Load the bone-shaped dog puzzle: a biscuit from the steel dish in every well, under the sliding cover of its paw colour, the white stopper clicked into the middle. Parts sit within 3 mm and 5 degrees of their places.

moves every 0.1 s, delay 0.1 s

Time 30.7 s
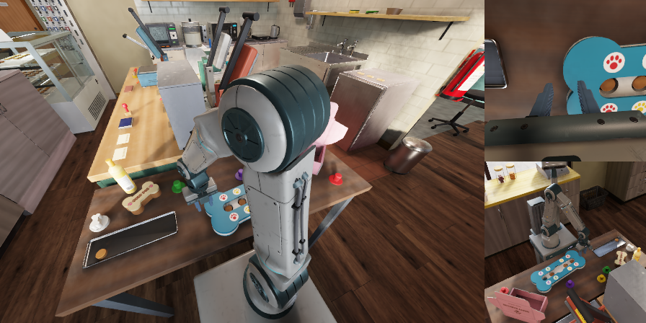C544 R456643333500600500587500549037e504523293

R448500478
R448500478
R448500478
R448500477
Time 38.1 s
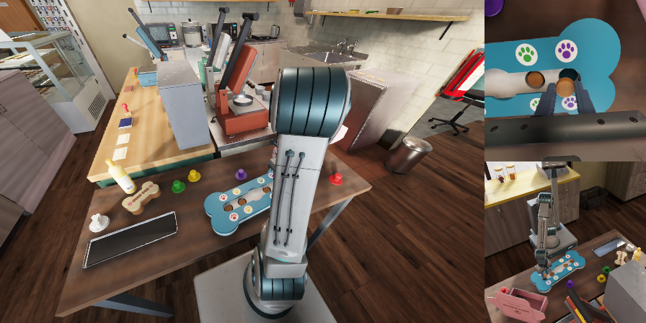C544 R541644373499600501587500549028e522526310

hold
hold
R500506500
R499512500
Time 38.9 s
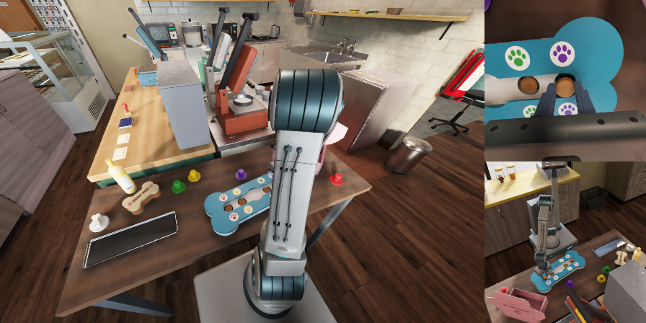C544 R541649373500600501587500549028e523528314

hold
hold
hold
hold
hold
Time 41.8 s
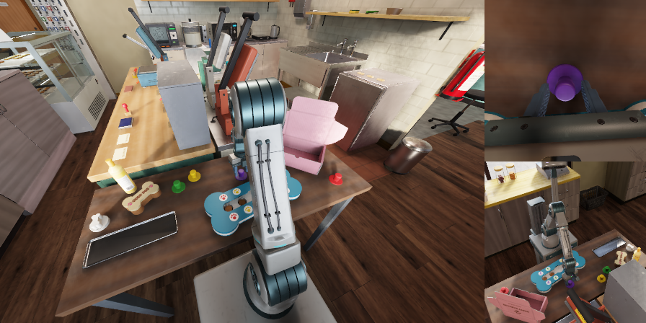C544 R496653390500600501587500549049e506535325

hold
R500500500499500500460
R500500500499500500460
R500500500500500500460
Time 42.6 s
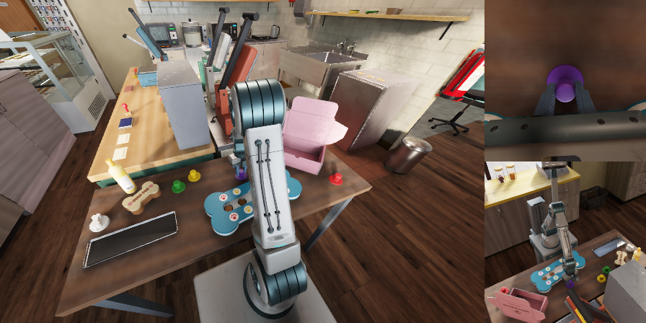C544 R496651390500600500587500549029e506534324

R505467490
R510465480
R515473467
R520485459
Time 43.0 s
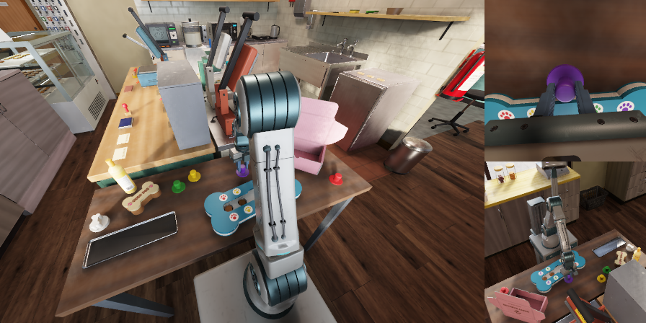C544 R500639382500600501587500549029e510527312

R522494455
R522499455
R520502458
R517504463
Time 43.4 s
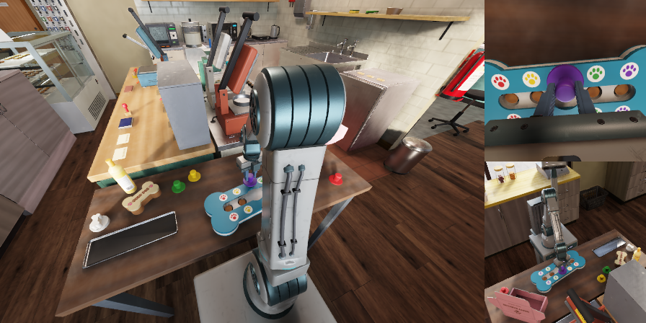C544 R509638364500600501587500549029e516522297

R512507474
R508509484
R504507493
hold
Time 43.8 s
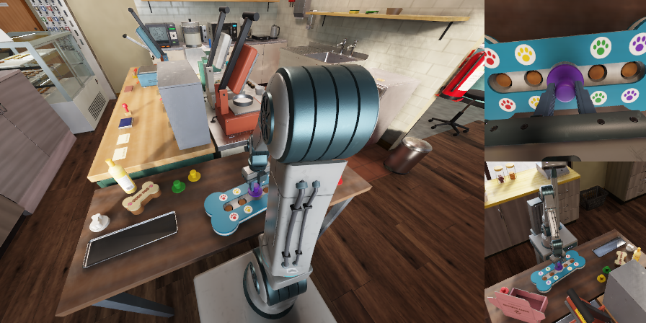C544 R512641356500600500587500549029e518521292

hold
hold
R499506501
R499511501
R499514501
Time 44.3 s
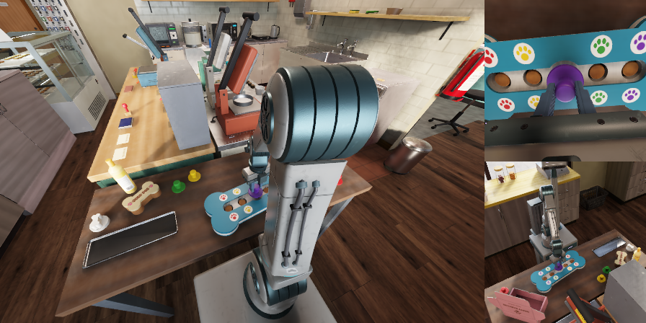C544 R512642357500600500587500549029e517522295

R500513501
R500511500
R501508500
R504504502
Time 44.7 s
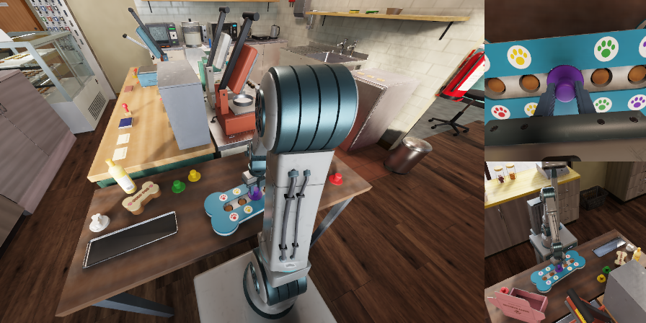C544 R512647357500600500587500549029e516523298

R509502505
R516501509
R522501512
R527501515
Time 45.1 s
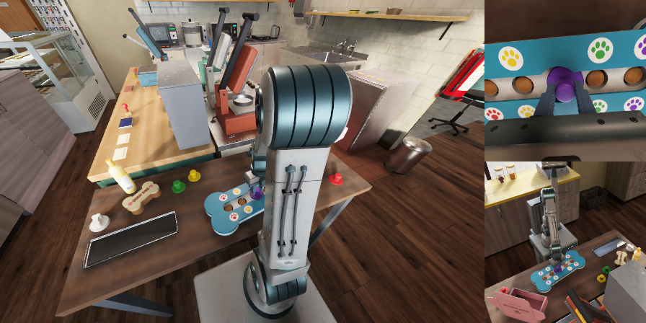C544 R517648360500600500587500549029e517523301

R531500517
R533500518
R533500518
R531500517
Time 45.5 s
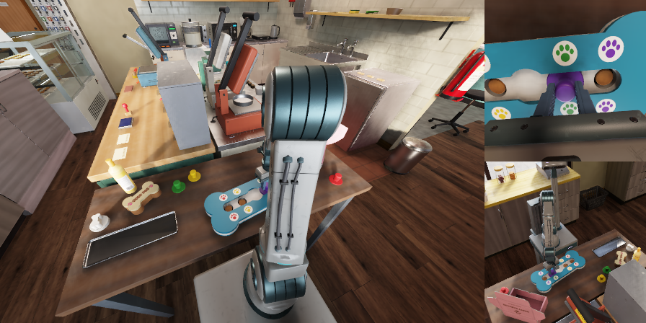C544 R529648366500600500587500549029e520525308

R528500516
R522500513
R516500509
R508500504
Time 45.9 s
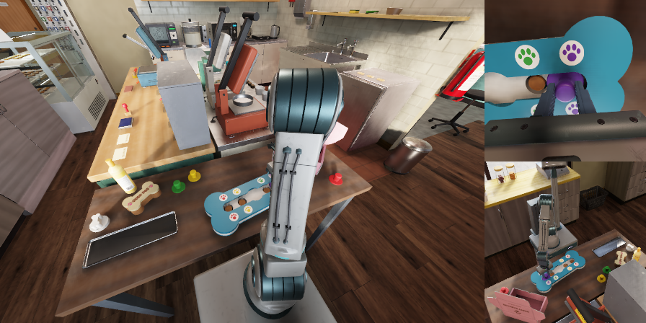C544 R539648372500600500587500549029e522527313

R503500502500500500520
hold
hold
hold
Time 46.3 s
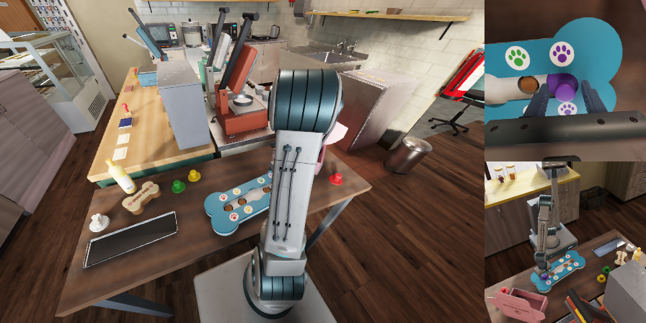C544 R541648373500600500587500549049e522527313

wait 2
R504485500
R511471501
R528469503
R545478505
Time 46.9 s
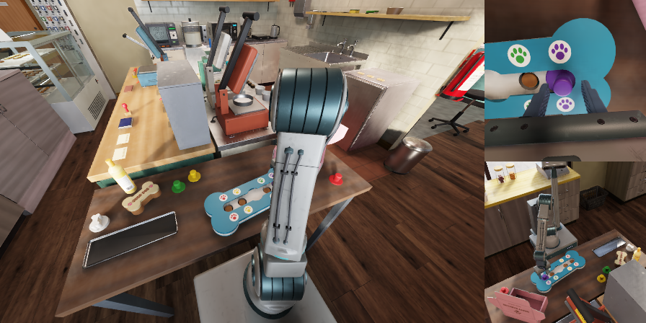C544 R544640374500600500587500549049e524526309

R557488508
R560494508
R559497507
R559498507
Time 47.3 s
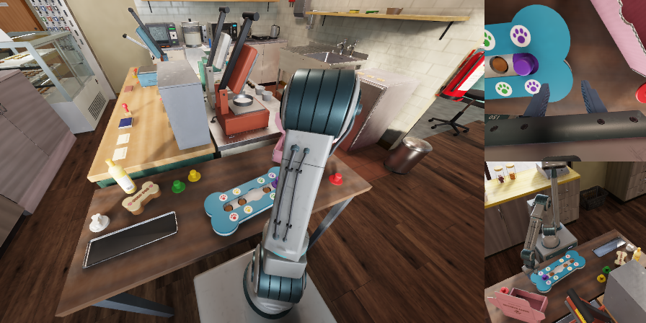C544 R567635377499600500587500549049e531529315

R560500508
R559502509
R559503509
R558505509
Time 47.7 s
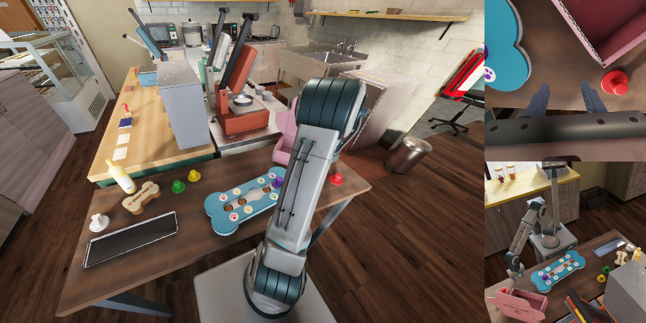C544 R591636380499600500587501549049e542535324

R556509509
R550514508
R536518506
R520519503
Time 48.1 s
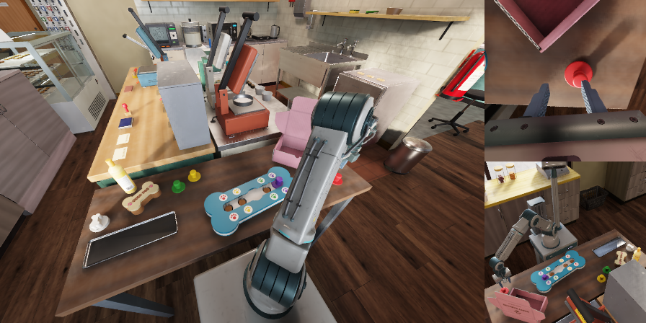C544 R613640384499600500587501549049e554545331

R508512501
R502504500
R500500500
hold
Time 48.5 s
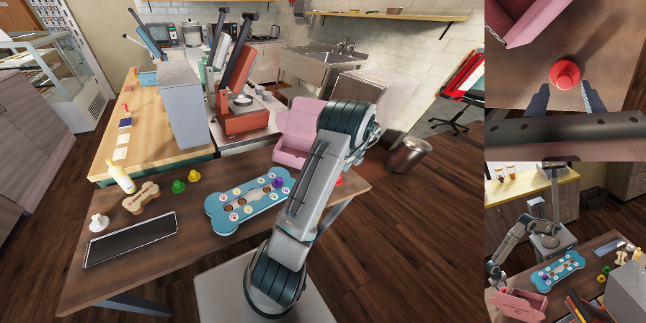C544 R616644384500600500587500549049e556547333

R500502500
R500510500
R499519500
R499521500
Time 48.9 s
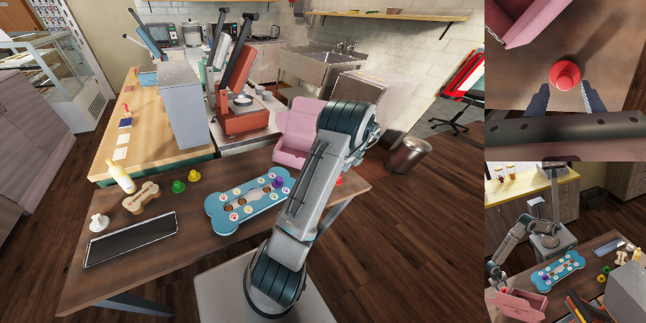C544 R616647385500600500587500549049e557548334

R500516500
R500510499
R500506500
hold
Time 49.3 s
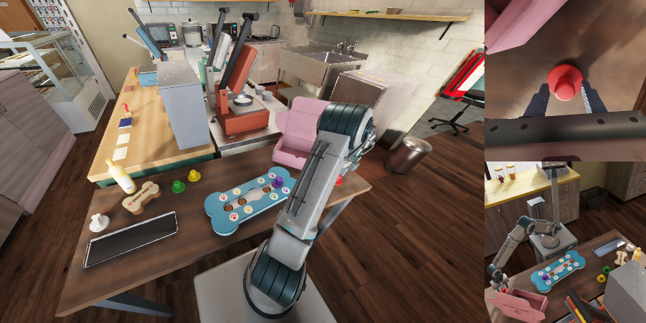C544 R616653384500600500587500549049e558550335

hold
R499500500500500500460
R499500500500500500460
R500500500500500500462
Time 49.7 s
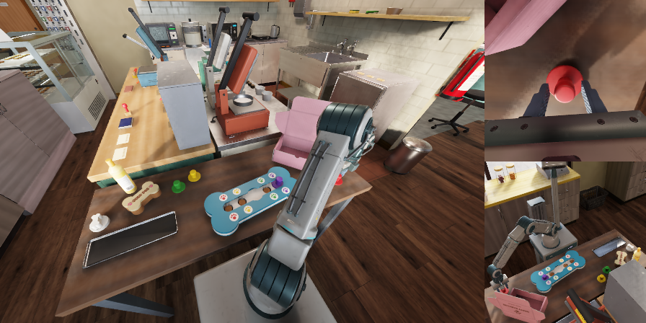C544 R616653384500600500587500549030e558550335

hold
R500497500
R500486500
R498472499
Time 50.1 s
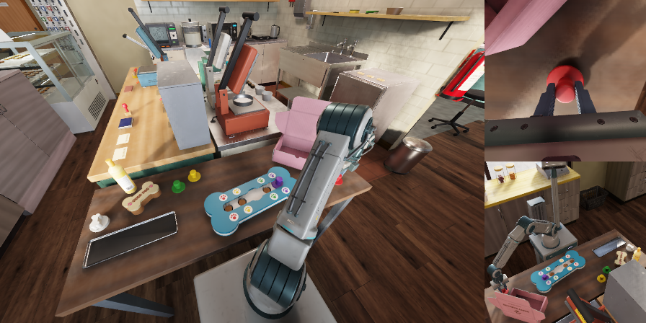C544 R616651384500600500587500549029e558550334

R493458497
R484453493
R469462488
R456476483
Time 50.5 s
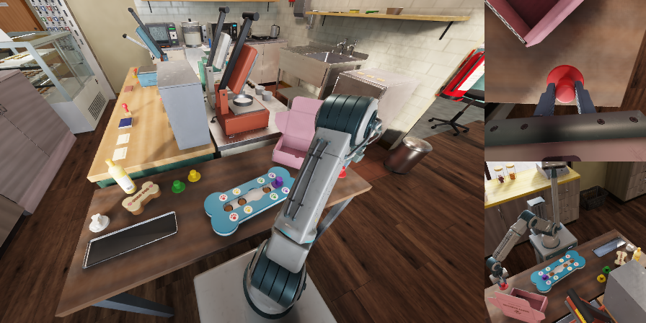C544 R610635382500600501587500549029e550540327

R449488480
R447495480
R445499482
R444500484
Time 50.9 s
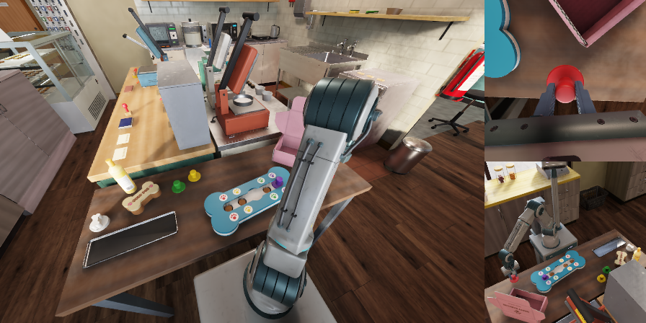C544 R588632374500600501587500549029e538530315

R444500485
R444500487
R444500488
R443500489
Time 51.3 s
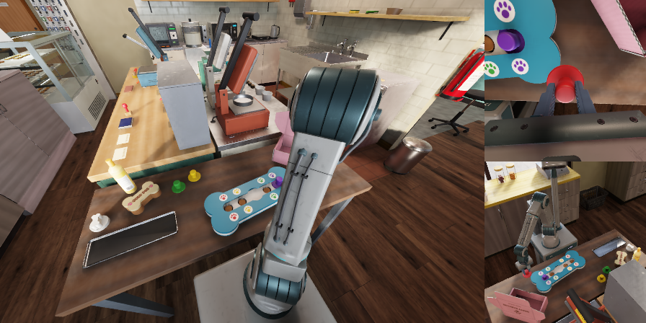C544 R565632368500600501587500549029e529524304

R443500489
R444500489
R444500489
R444500488
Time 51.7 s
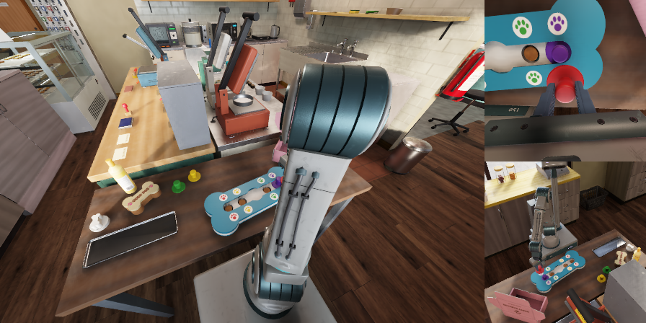C544 R542632363500600500587500549029e523522294

R443500488
R445502489
R450509490
R459516491
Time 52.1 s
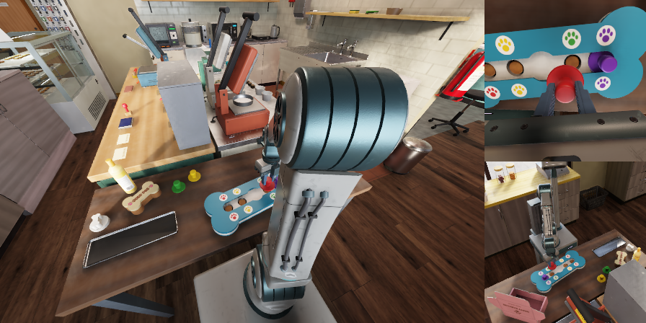C544 R520633358500600500587500549029e520521288

R474521494
R488520498
R497512500
R500504500
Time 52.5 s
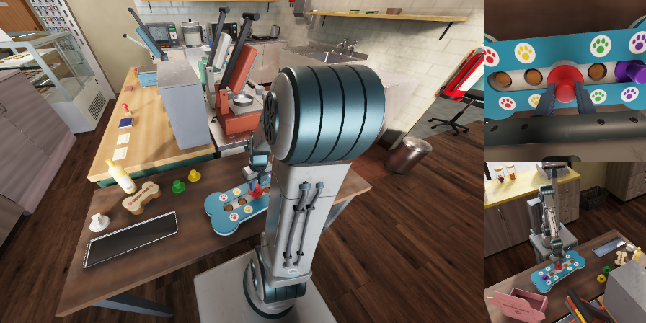C544 R512641356500600500587500549029e518521293

hold
R500500500
R500501500
R500506500
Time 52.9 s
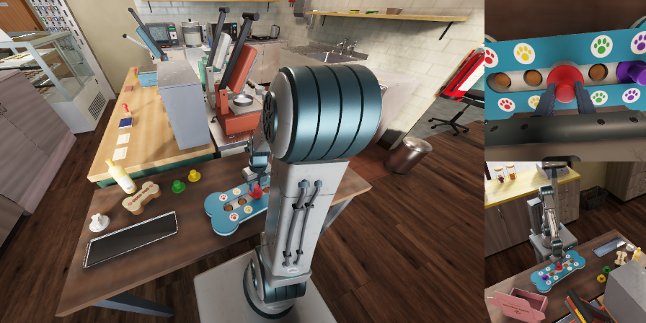C544 R512641356500600500587500549029e518521293

R500511501
R500514501
R500513501
R500511499
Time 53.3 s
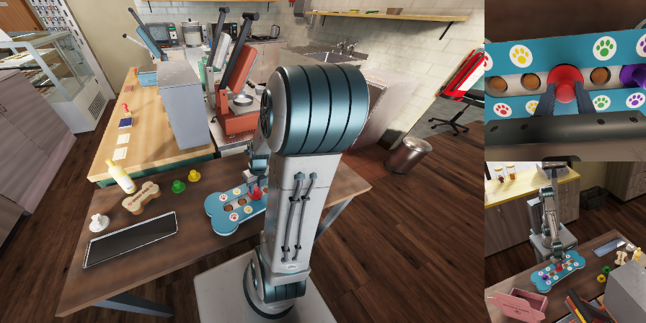C544 R512646357500600500587500549029e518522297

R499508499
R496505498
R491501495
R484501491
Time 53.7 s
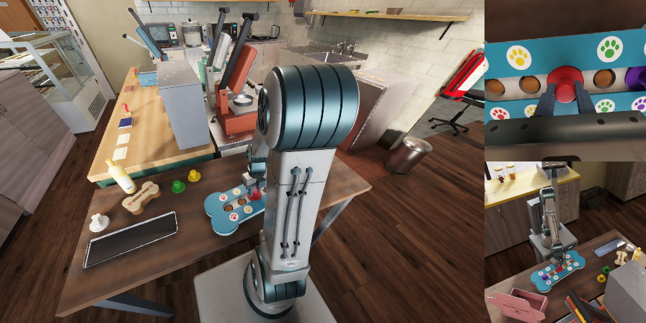C544 R511648356500600500587500549029e517523298

R478500488
R473500485
R470500483
R468500482
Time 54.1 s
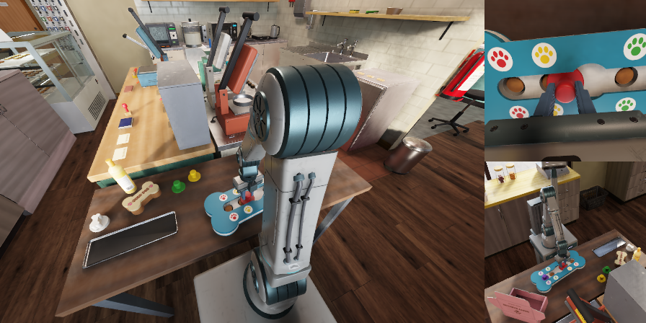C544 R500648350500600500587500549029e515522295

R468500482
R469500483
R472500484
R478500488
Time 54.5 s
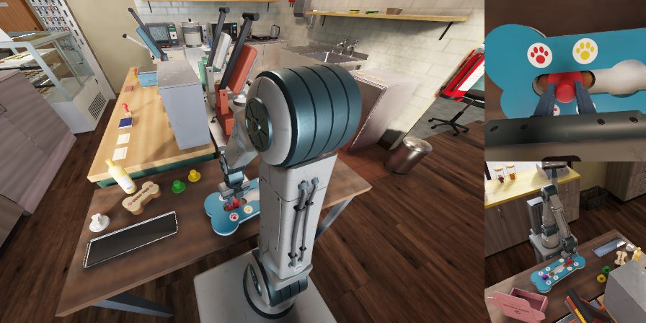C544 R488648343500600500587500549029e513522292

R485500491
R492500495
R497500498500499500520
hold
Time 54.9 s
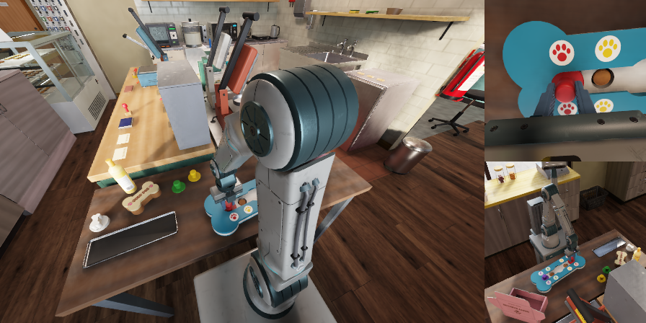C544 R484648340500600500587500549034e513522292

R500500501500500500500
hold
R500500500
hold
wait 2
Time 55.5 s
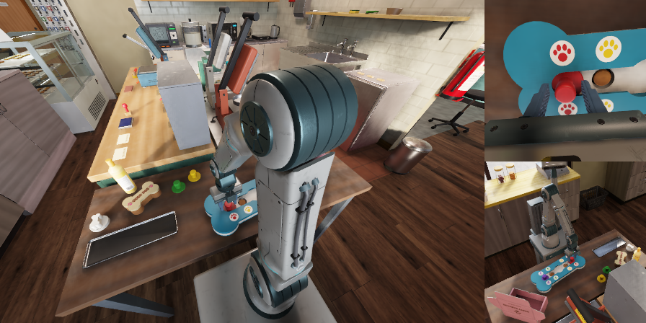C544 R483648340500600500587500549049e513522292

R499486502
R495473505
R484471516
R472480528
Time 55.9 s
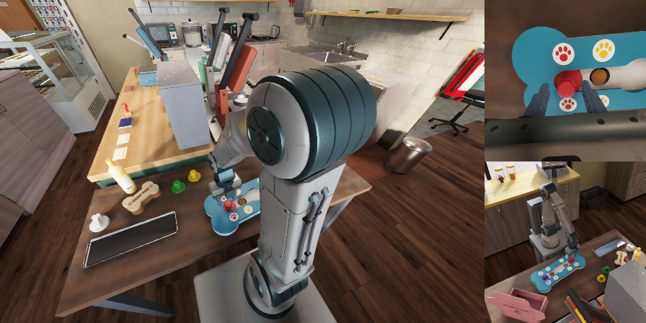C544 R481640343500600500587500549049e514521288

R463491538
R462497539
R462500538
R462500538
